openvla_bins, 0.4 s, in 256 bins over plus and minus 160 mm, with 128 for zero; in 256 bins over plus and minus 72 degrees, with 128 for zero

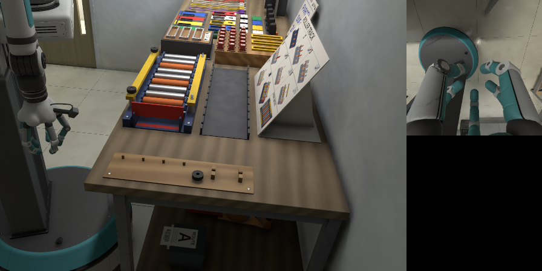R -443 25 1041, -5 82 57, -88 23 -41, 46, tips 0 -31 146, 29 -10 147, 18 25 146, -18 25 146, -29 -10 147. Base. Camera 1425, 6 -82 -56

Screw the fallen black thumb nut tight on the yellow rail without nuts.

98 179 179 128 128 128 73 128 128 128 128 128 128 128 128 128 128 128 128 128 128 128 128 128 128
